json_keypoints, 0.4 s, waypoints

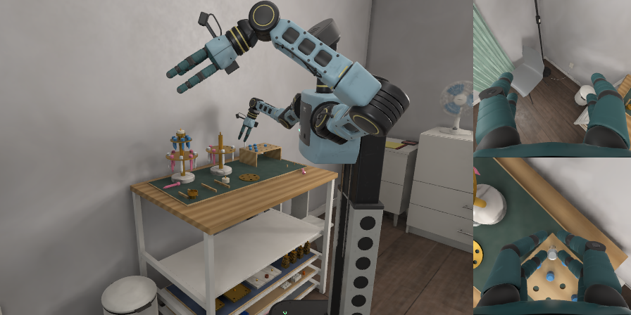R 335 -759 160, 38 -3 -93, -7 -100 0, 13, tips 18 -14 131, 19 15 131, -19 17 132, -19 -16 132. L 484 427 567, 84 0 -54, 0 -100 0, 112, tips 19 66 131, 19 -66 131, -19 -66 131, -19 66 131. Base. Camera 357 1202 606, 1 -96 -28, -100 -1 0
{"right": {"points": [289.5, -756.0, 270.8, 335.6, -742.9, 159.5, 333.5, -775.7, 159.6], "thumb": [18.5, -14.3, 130.9], "index": [18.6, 14.8, 131.1], "middle": [-18.6, 16.6, 131.6], "ring": [-18.6, -15.6, 131.8]}, "left": {"points": [383.4, 427.6, 632.3, 483.9, 361.5, 567.1, 484.1, 493.2, 566.9], "thumb": [18.6, 66.1, 131.0], "index": [18.6, -66.1, 131.0], "middle": [-18.6, -66.1, 131.0], "ring": [-18.6, 66.1, 131.0]}, "base": [0.0, 0.0, 0.000]}

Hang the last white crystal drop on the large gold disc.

{"right": {"points": [304.4, -747.2, 342.1, 351.1, -733.6, 231.2, 348.8, -766.2, 231.0], "thumb": [18.5, -14.5, 130.9], "index": [18.6, 14.6, 130.8], "middle": [-18.6, 10.7, 129.7], "ring": [-18.6, -9.6, 129.7]}, "left": {"points": [383.5, 428.4, 631.9, 484.1, 362.3, 566.6, 484.3, 494.0, 566.5]}, "base": [0.1, 0.1, 0.001]}
